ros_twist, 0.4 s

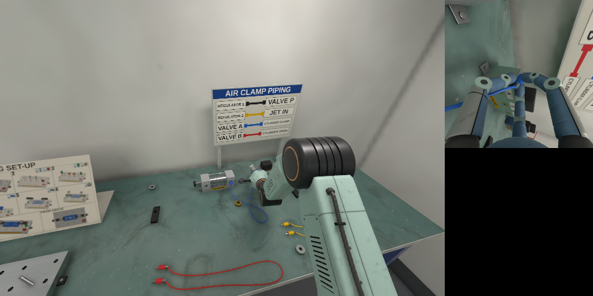R 676 -129 936, 93 -16 -32, 18 -57 80, 11, tips 0 -13 146, 11 7 146, -11 9 146. Base. Head -13 33. Camera 59 190 1528, 81 -19 -55, -23 -97 0

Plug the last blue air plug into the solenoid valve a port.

twist: {linear: {x: -0.077, y: -0.008, z: 0.034}, angular: {x: 0.24, y: 0.00, z: 0.02}}
gripper: {position: 0.000}
thumb: {thumb_x: 0.000, thumb_y: 0.004, thumb_z: -0.001}
index: {index_x: -0.005, index_y: -0.004, index_z: -0.002}
middle: {middle_x: 0.001, middle_y: 0.000, middle_z: -0.001}
cmd_vel: {linear: {x: 0.000, y: 0.000}, angular: {z: 0.000}}
head: {pan: 0.00, tilt: 0.00}
